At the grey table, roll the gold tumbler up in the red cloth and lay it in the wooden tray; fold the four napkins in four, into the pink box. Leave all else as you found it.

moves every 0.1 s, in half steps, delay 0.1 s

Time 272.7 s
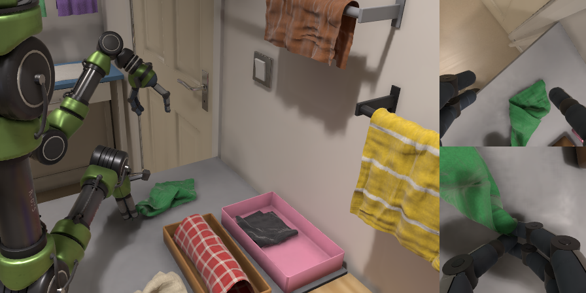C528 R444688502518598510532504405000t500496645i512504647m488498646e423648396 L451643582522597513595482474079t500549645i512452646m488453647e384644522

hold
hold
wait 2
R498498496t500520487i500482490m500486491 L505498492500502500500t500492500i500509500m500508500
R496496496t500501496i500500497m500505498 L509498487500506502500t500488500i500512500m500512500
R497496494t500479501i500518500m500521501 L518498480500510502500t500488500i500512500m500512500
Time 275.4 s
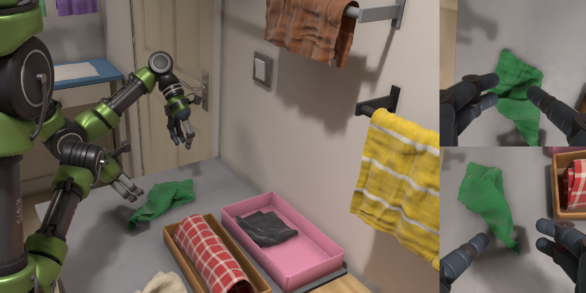C528 R448660496545578544556514418049t500466645i512533647m488532646e421644376 L478660556512599499556492418029t500524645i512477646m488477647e398641522

R526468496524472480500 L511538485500524504500
R526472496524472480500 L509538489499524506500
R526472496524472480500 L507540491499524506500
R528472497524470480500 L505540494499526506500
R528472497524470480500 L502542496500526504500
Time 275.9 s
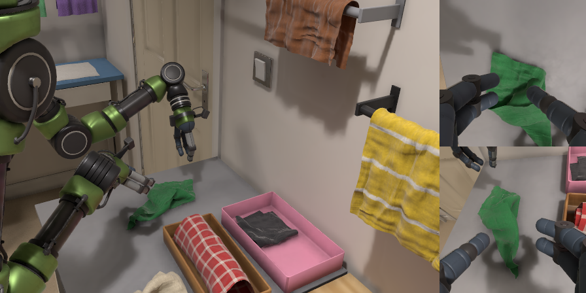C528 R454653496543561566574518435049t500466645i512533647m488532646e411641370 L480669553507600496540494408029t500524645i512477646m488477647e402639523

R530470499524472480500 L500544498500524504500
R530470499524472478500 L500546498500524504500
R532470497524474478500 L500550498500522504500
R532472497524474478500 L500552500500522504500
R534474497526474478500 L498550500500516504500
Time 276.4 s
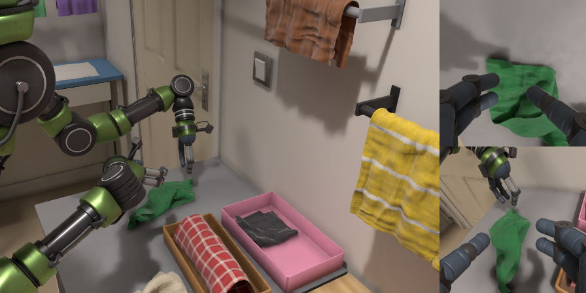C528 R461646496535541584589515456050t500466645i512533647m488532646e401641376 L481679553503600495522494403029t500524645i512477646m488477647e405638524

R536476497526474478500 L498546500500512502500
R536476497524474478500 L498540498502508502500
R536478497524474478500 L498536498
R532482497522478480500 L498530498
R528486497520480484500 L498526500
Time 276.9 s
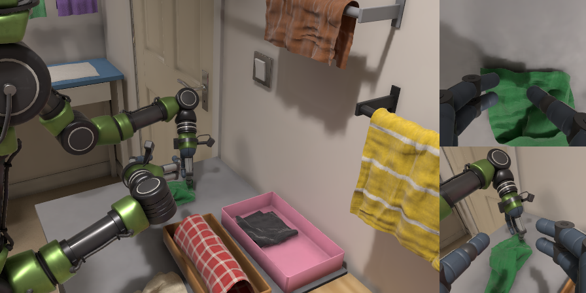C528 R469641496521519596597506477050t500466645i512533647m488533646e403645389 L480689553500600495515495401029t500524645i512477646m488477647e406637525

R520488498513486487500 L500518500
R516492497511490491500 L498512500
R508496499507494495500 L498506500
hold
hold
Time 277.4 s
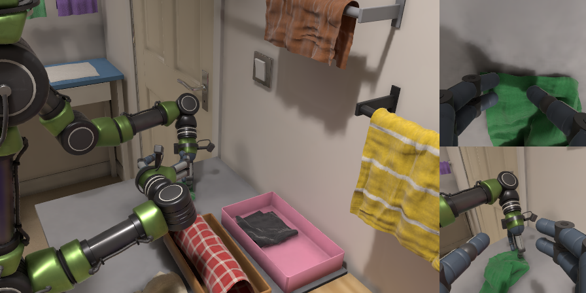C528 R473639496513508599599500487050t500466645i512533647m488533646e409647395 L481693553500600495515495401029t500524645i512477646m488477647e406637525

hold
hold
hold
R498500502
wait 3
L498500500
L494502499504500498500
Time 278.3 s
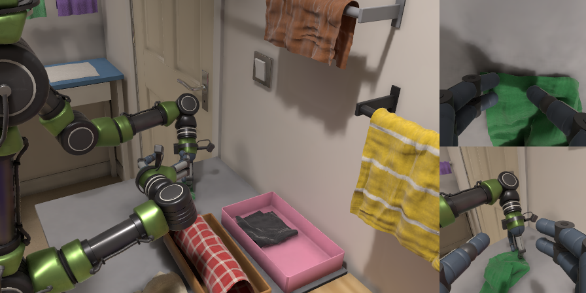C528 R473639496513508599599500487050t500466645i512533647m488533646e409647395 L480693553500600495515495401029t500524645i512477646m488477647e406637525

L488504499508500499500
L488506499
L492506497
L496506498
L498504500
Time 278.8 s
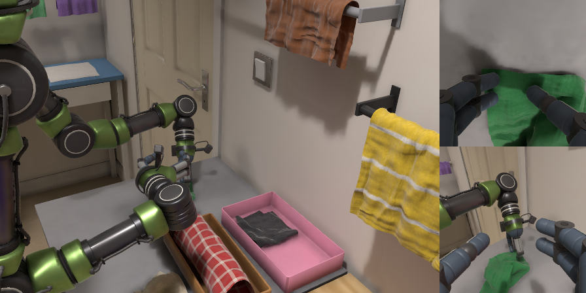C528 R473639496513508599599500487050t500466645i512533647m488533646e409647395 L479694553501600499515499401029t500524645i512477646m488477647e404638523

L500504500
hold
L498504498
hold
Lm500499501
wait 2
Lt500496500i500504500m500504500
hold
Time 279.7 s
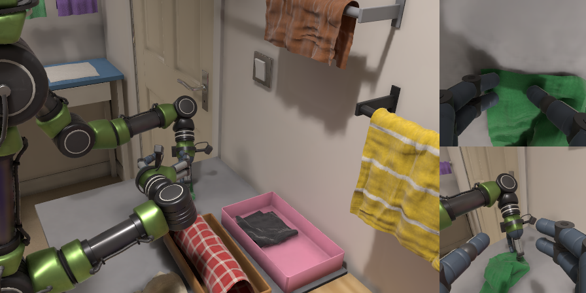C528 R473639496513508599599500487050t500466645i512533647m488533646e409647395 L479695553501600499515499401029t500524645i512478646m488478646e404638523

Lt500496500i500504500
Lt500496500i500504500m500504500
L498502500t500496501i500504501m500503501
Lt500496500m500503501
Lt500495500i500504501m500503501
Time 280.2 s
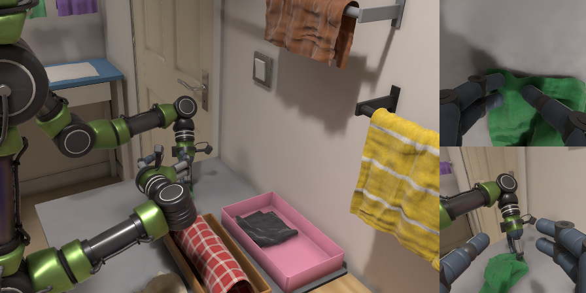C528 R473639496513508599599500487050t500466645i512533647m488533646e409647395 L479695553501600499515499401017t500518646i512484646m488483646e404638523

L498504498t500494500i500505500m500504500
Lt500495500i500505500m500504500
Lt500495500i500505500m500504500
Lt500495500i500505500m500504500
Lt500495500i500505500m500504500
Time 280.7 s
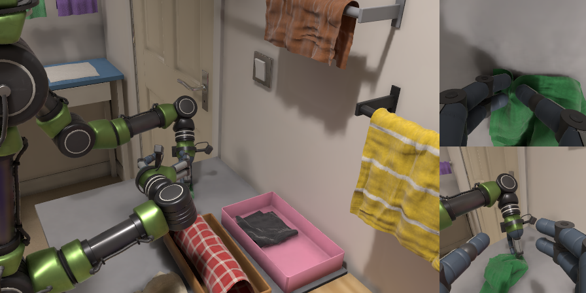C528 R473639496513508599599500487050t500466645i512533647m488533646e409647395 L479695553501600499515499401004t500511646i512490646m488489646e404638523

R498500500 Lt500495500i500505500m500504500
Lt500494499i500505500m500504500
Lt500494499i500506500m500505500
Lt500498499i500506499m500505500
L496504500i500501499m500506500
Lm500507499
Li500503499m500504499
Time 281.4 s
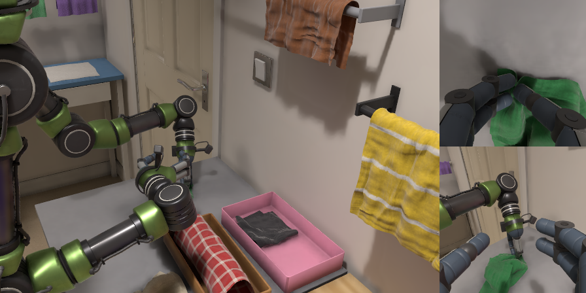C528 R473639496513508599599500487050t500466645i512533647m488533646e409647395 L479694553501600499515499401000t500509647i512494647m488494647e404638523

Lt500488494i500510496m500508496
Lt500479489i500517492m500514492
Lt500473483i500521488m500520488
Li500520489m500520489
hold
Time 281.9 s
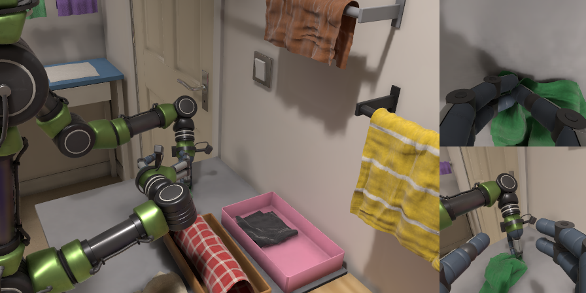C528 R473639496513508599599500487050t500466645i512533647m488533646e409647395 L479695553501600499515499401000t500507645i512497646m488496646e404638523

L498504498t500475485
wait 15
L498500500500498500500
L496496500
L496488500502496498500
L496480500502494496500
L496470500503492494500
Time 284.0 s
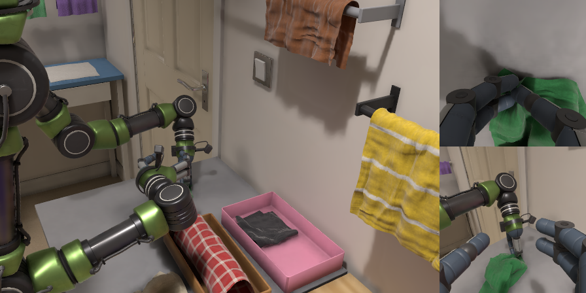C528 R473639496513508599599500487050t500466645i512533647m488533646e409647395 L479694553501600499516499401000t500507645i512498646m488496646e404638523

L496464500503490494500
L496460500503488494500
L496456500505488494500
L496452500505488492500
L494450499505486492500
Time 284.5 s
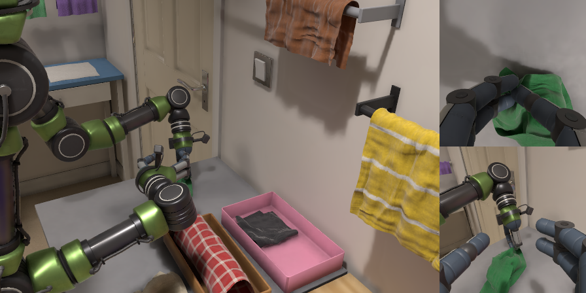C528 R473639496513508599599500487050t500466645i512533647m488533646e409647395 L479686554506600502524501403000t500507645i512498646m488496646e401640521

L494450499505486492500
L494452499505486492500
L496460500503490494500
L496470500502492496500
L498482500
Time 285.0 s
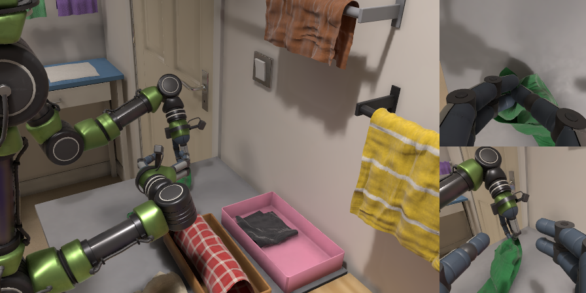C528 R473639496513508599599500487050t500466645i512533647m488533646e409647395 L478676554511599506533502406000t500507645i512498646m488496646e397642519

L498490500
hold
hold
hold
L498490500500496496500
L496478500501494494500
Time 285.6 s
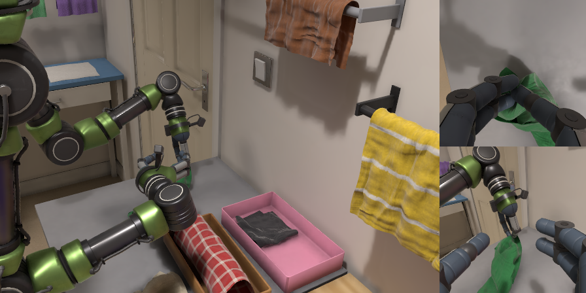C528 R473639496513508599599500487050t500466645i512533647m488533646e409647395 L478674554511599507535503406000t500507645i512498646m488496646e397642519

L494460499503490492500
L492446499503488492500
L492430501503484490500
L490418501503482486500
L490412501503482484500
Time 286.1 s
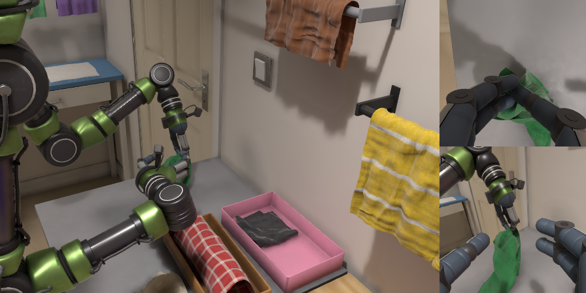C528 R473639496513508599599500487050t500466645i512533647m488533646e409647395 L477665554516598509542502409000t500507645i512498646m488496646e396642519

L488410499503482484500
L490410501503484486500
L490408501503484486500
L492408501503486484500
L490408501503486484500
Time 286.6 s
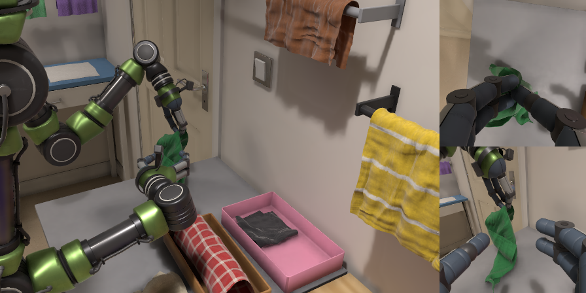C528 R473639496513508599599500487050t500466645i512533647m488533646e409647395 L475645555525596515554499416000t500506645i512498646m488496646e395642519

L490408501503486484500
L490408501503488484500
L492410499503488484500
L492410501505490484500
L492410501505490484500
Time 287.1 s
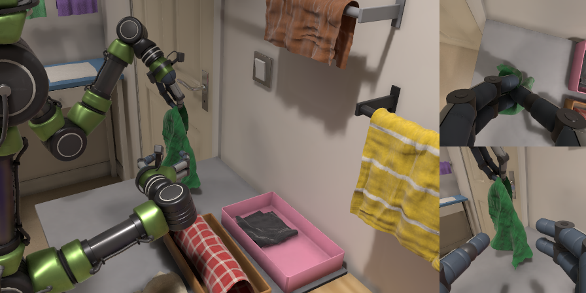C528 R473639496513508599599500487050t500466645i512533647m488533646e409647395 L474625555535591520561494421000t500506645i512498646m488496646e399640523

L492410501503490484500
L492416501503490484500
L492422501503492486500
L492432499503494486500
L494440499503496488500
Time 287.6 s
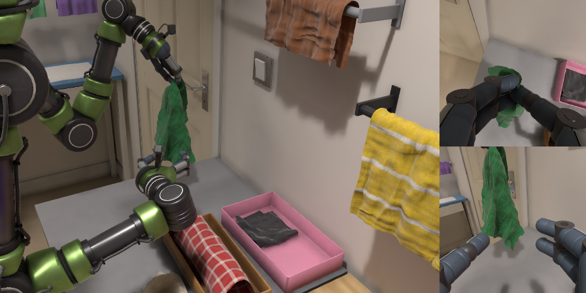C528 R473639496513508599599500487050t500466645i512533647m488533646e409647395 L472606556544586526566489426000t500506645i512498646m488496646e405636529

L496450500503496490500
L496458500501496492500
L496468500501498494500
L496476500
L498484498502500498500
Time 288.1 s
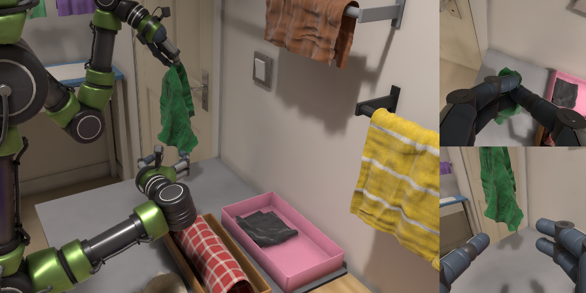C528 R473639496513508599599500487050t500466645i512533647m488533646e409647395 L472595556549582529567485428000t500506645i512498646m488496646e409632533

L498492498
hold
hold
hold
hold
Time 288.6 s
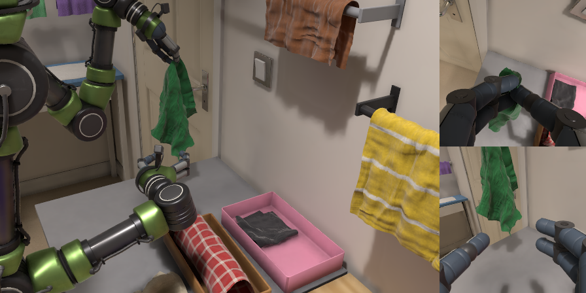C528 R473639496513508599599500487050t500466645i512533647m488533646e409647395 L472593556550582529567485428000t500506645i512498646m488496646e410631534

hold
hold
hold
hold
hold
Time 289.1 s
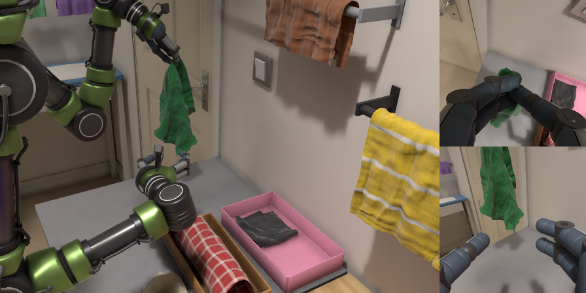C528 R473639496513508599599500487050t500466645i512533647m488533646e409647395 L472594556550582529567485427000t500506645i512498646m488496646e410631534

hold
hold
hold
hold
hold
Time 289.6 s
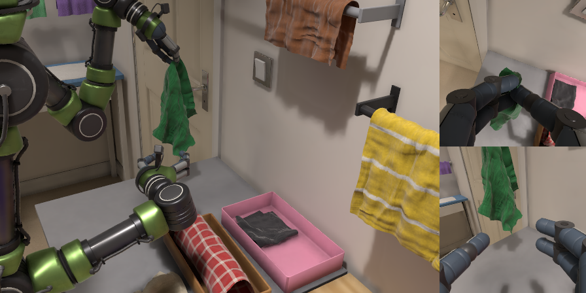C528 R473639496513508599599500487050t500466645i512533647m488533646e409647395 L472594556550582529567485427000t500506645i512498646m488496646e410631534

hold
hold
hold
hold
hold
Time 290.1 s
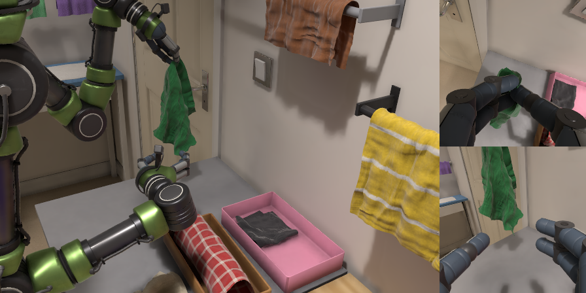C528 R473639496513508599599500487050t500466645i512533647m488533646e409647395 L472594556550582529567485427000t500506645i512498646m488496646e410631534

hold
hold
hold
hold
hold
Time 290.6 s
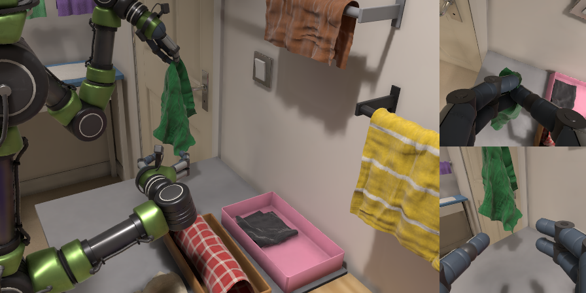C528 R473639496513508599599500487050t500466645i512533647m488533646e409647395 L472594556550582529567485427000t500506645i512498646m488496646e410631534

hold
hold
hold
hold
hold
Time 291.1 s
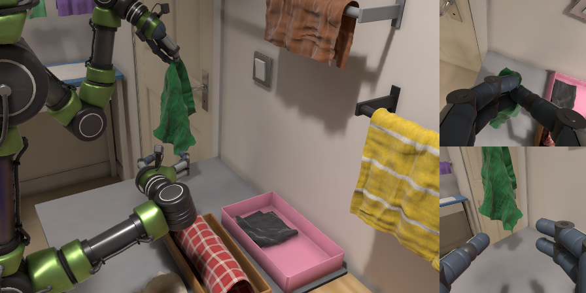C528 R473639496513508599599500487050t500466645i512533647m488533646e409647395 L472594556550582529567485427000t500506645i512498646m488496646e410631534

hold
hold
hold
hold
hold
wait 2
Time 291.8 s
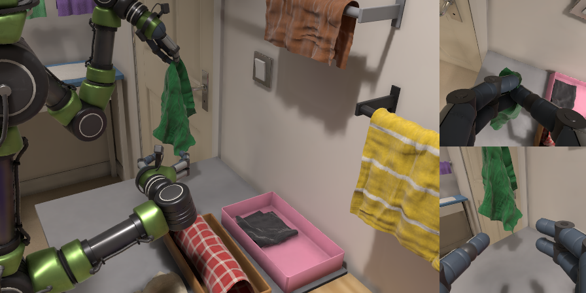C528 R473639496513508599599500487050t500466645i512533647m488533646e409647395 L472594556550582529567485427000t500506645i512498646m488496646e410631534

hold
R498500500t500503500i500497500m500497500 L498498500500496500500
R498500502500502498500m500498500 L498498500500494500500
R496500504t500512497i500491498m500491498 L498500502500490500500
R493500505500504500500t500502500i500498500m500499500 L498500502500486498500
R493500509500506500500t500511497i500491498m500491498 L498500504500480498500
R493502513502506500500t500497502i500501501m500501501 L497500506500476500500
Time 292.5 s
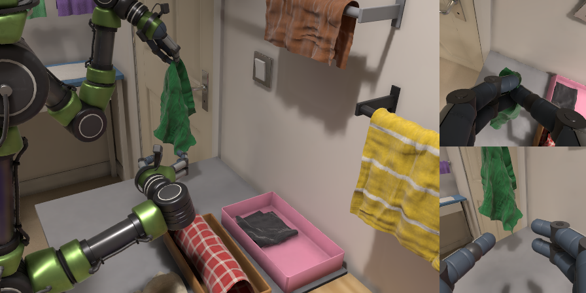C528 R473639497515508599599500485036t500474644i512527646m488527646e409647394 L472594557548582532571485431000t500506645i512498646m488496646e410632533

R493504515502508498500 L497500508500472500500
R491504515502508498500t500495502 L499500508500468500500
R488504517502508498500 L499500508500466500500
R488504517502508500500 L499500508500466500500
R490504519502510500500 L497500508500466500500
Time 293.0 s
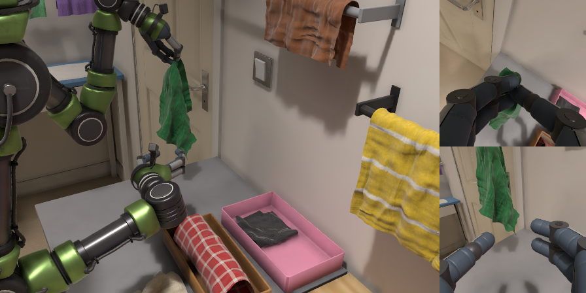C528 R471640500520507598598499480039t500471646i512528647m488528646e408646392 L472594559540582541584485448000t500506645i512498646m488496646e412632529

R490504519502510500500 L497500508500466500500
R490504519502510498500 L497500510500466500500
R490504517502508498500 L499502510500466500500
R490504517502508498500 L499502510502466500500m500519490
R490504517502508498500 L499500510502466500500
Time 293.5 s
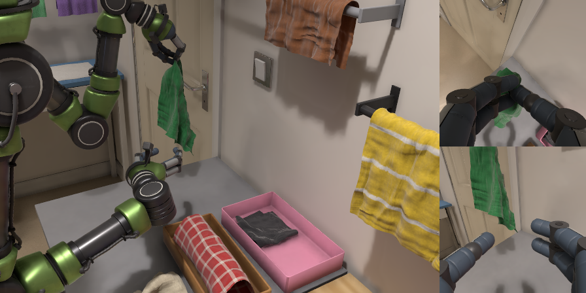C528 R469641505527506596596499473039t500471646i512528647m488528646e407646389 L471595562528582550595485472000t500506645i512498646m488496646e414633525

R488504519502510500500 L499500508500466500500
R488502519502510500500 L499500508500466498500
R488502519502510500500 L499500510500466498500
R490502519502508498500 L499500510502466500500
R490504519502508498500 L497500510500466500500
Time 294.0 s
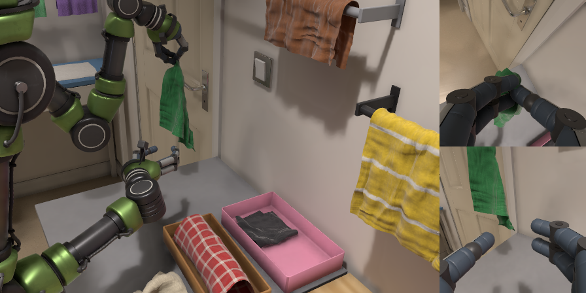C528 R468642509534504594594499466039t500471646i512528647m488528646e409645386 L471595564515582555599484497000t500506645i512498646m488496646e417632521

R490504519502508498500 L499502510500466500500
R490504519502508498500 L499502512500466500500
R490504519502508498500 L499502510500468500500
R490502517502508500500 L497500510500468500500
R489502515502508500500 L497500508502472500500
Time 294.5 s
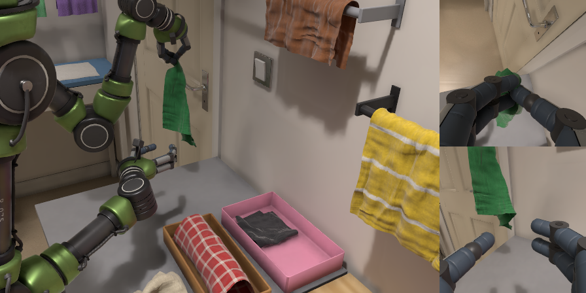C528 R466643514540502592592499460039t500471646i512528647m488528646e411645384 L471596567499582557596485523000t500506645i512498646m488496646e420631519

R491502513502508500500 L499500508502474500500
R493502511502506498500 L499500506500478500500
R493502509502504498500 L497498506500482500500
R493502509502504500500 L498498504500484500500
L498500504500488500500
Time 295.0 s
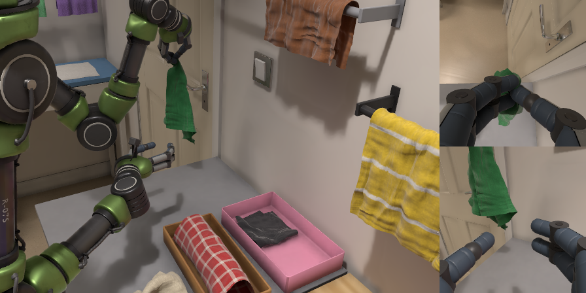C528 R465644517545501589589499455039t500471646i512528647m488528646e413645384 L471596569488582556590485541000t500506645i512498646m488497646e423629518

R496500504 L498500502500492500500
hold
L498498500500498500500
hold
hold
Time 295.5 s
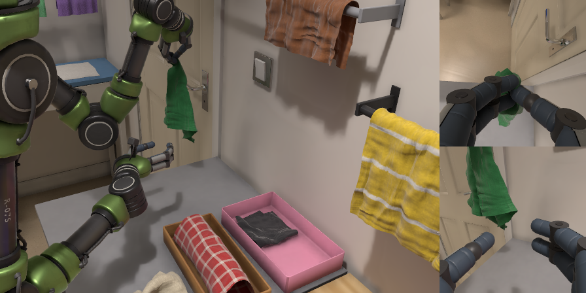C528 R464644518546500589589500454039t500471646i512528647m488528646e414646384 L470596570485582555588485546000t500506645i512498646m488497646e424628518

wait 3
R500498502500502500500 L500498496
R499498506500506500500 L501498492
R499498510498508500500 L503498488
R501496512498510502500 L505500484
R503496514496512502500 L508500483
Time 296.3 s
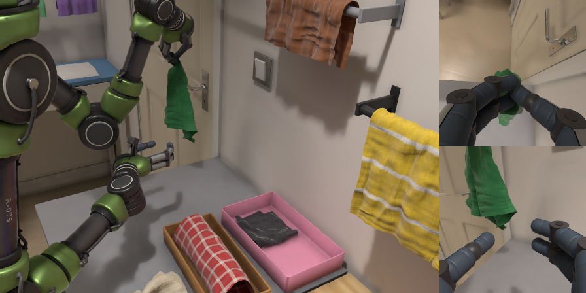C528 R464644519548501588588500452039t500471646i512528647m488528646e415646384 L471596569485582555588485546000t500506645i512498646m488497646e424628517

R502494518496516502500 L510498479
R504494522496518502500 L512498475
R504492526498522504500 L515498469
R503492528496522504500 L515498469
R498498500500500500500 L498498500
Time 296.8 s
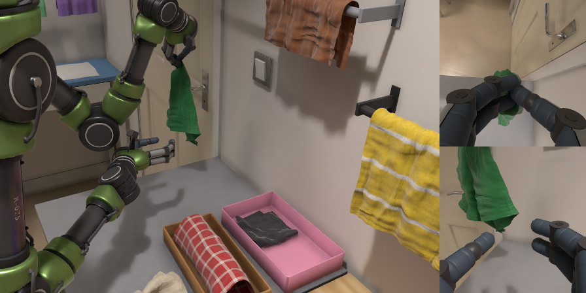C528 R466643523559504581581500441039t500471646i512528647m488528646e418646386 L474596564485582555588485546000t500506645i512498646m488497646e426628514

hold
hold
hold
hold
L498500498
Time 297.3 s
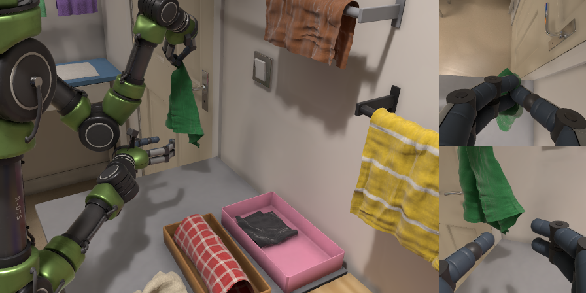C528 R466643523559504581581500441039t500471646i512528647m488528646e418647386 L474596564485582555587485546000t500506645i512498646m488497646e426628514

hold
hold
hold
hold
hold
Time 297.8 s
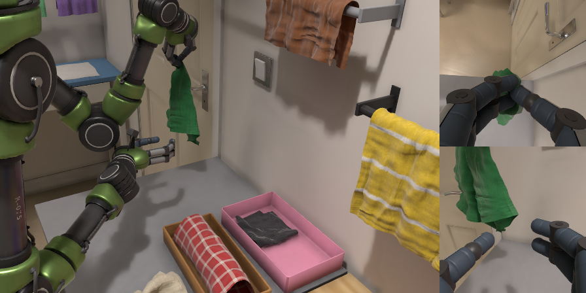C528 R466643523559504581581500441039t500471646i512528647m488528646e418647386 L474596564485582555588485546000t500506645i512498646m488497646e426628514

hold
hold
hold
hold
hold
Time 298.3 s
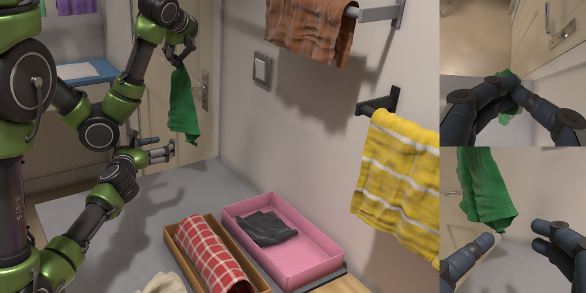C528 R466643523559504581581500441039t500471646i512528647m488528646e418647386 L474596564485582555588485546000t500506645i512498646m488497646e426628514

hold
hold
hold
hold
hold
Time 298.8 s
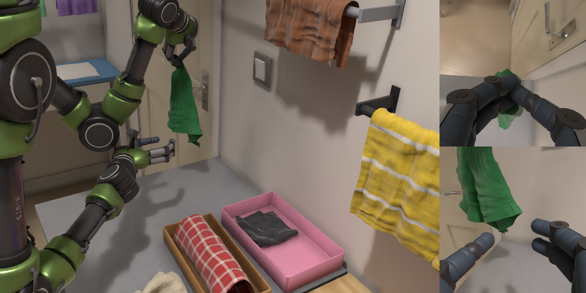C528 R466643523559504581581500441039t500471646i512528647m488528646e418647386 L474596564485582555588485546000t500506645i512498646m488497646e426628514

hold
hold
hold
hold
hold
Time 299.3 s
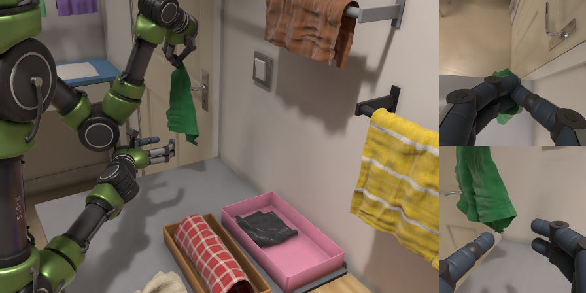C528 R466643523559504581581500441039t500471646i512528647m488528646e418647386 L474596564485582555588485546000t500506645i512498646m488497646e426628514

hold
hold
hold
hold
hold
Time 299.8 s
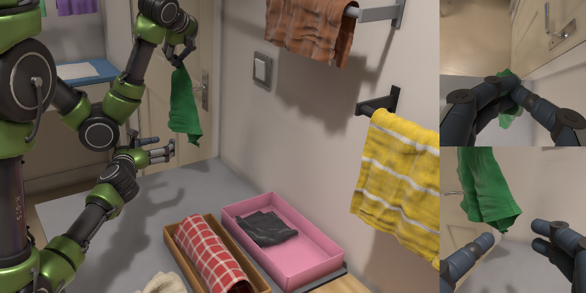C528 R466643523559504581581500441039t500471646i512528647m488528646e418647386 L474596564485582555588485546000t500506645i512498646m488497646e426628514

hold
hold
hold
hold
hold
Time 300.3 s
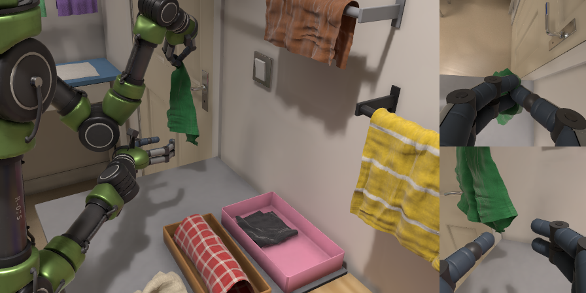C528 R466643523559504581581500441039t500471646i512528647m488528646e418647386 L474596564485582555588485546000t500506645i512498646m488497646e426628514

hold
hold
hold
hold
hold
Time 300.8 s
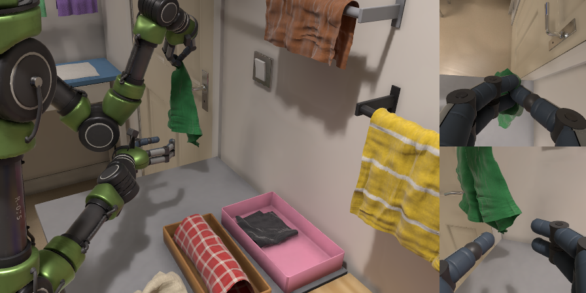C528 R466643523559504581581500441039t500471646i512528647m488528646e418647386 L474596564485582555588485546000t500506645i512498646m488497646e426628514

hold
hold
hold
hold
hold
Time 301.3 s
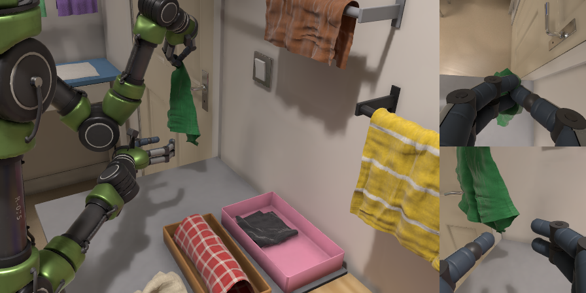C528 R466643523559504581581500441039t500471646i512528647m488528646e418647386 L474596564485582555588485546000t500506645i512498646m488497646e426628514

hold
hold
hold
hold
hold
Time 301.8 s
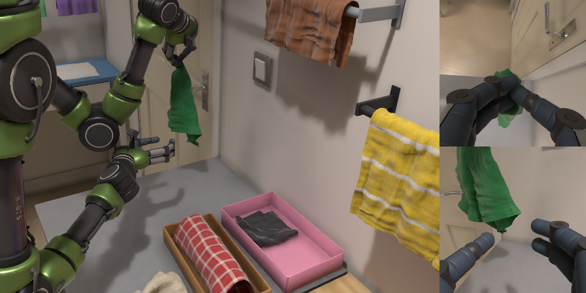C528 R466643523559504581581500441039t500471646i512528647m488528646e418647386 L474596564485582555588485546000t500506645i512498646m488497646e426628514

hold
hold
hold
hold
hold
R498500498502500498500 L500498500
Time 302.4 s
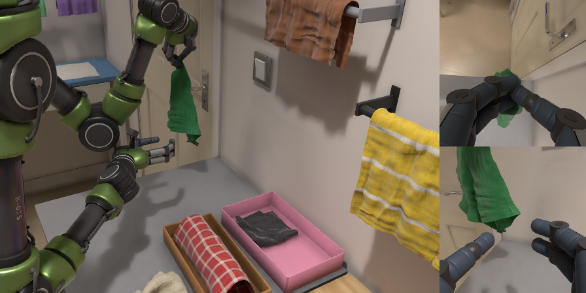C528 R466643523559504581581500441039t500471646i512528647m488528646e418647386 L474596564485582555588485546000t500506645i512498646m488497646e426628514

R500500496504500496500 L504496502
R503502494507500495500 L508496503
R503502494509500495500 L510496505
R505504494511500493500 L514496505
R507504493513500491500 L518494506
